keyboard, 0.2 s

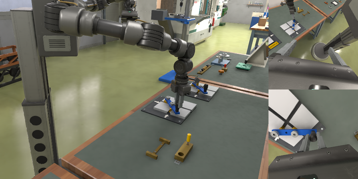R 252 521 1037, 0 100 0, 40 -1 -92, 24. L -28 200 1529, -1 63 -78, -100 -1 1, 110. Base. Camera 610, 2 40 92, 100 -4 0

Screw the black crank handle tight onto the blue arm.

R> s1 z21
